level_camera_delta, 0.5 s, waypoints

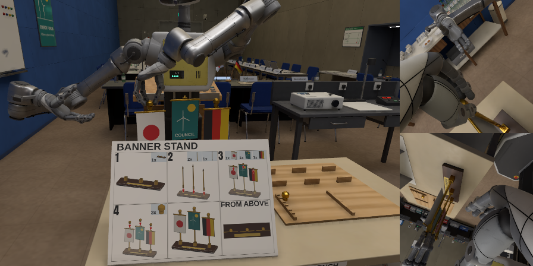R -440 216 1012, 94 -33 -8, 34 93 16, 104, tips 9 -10 133, 25 112 135, 7 113 135, -11 113 131. L -174 198 981, 0 100 1, 100 0 -7, 12, tips 17 -38 132, 24 -60 134, 7 -71 135, -12 -68 131. Base. Camera 509, 1 31 95, 100 -2 0

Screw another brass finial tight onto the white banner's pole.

R500500500 L500501495499499500520t498512501i501486501m500496500r500492500 B500500500
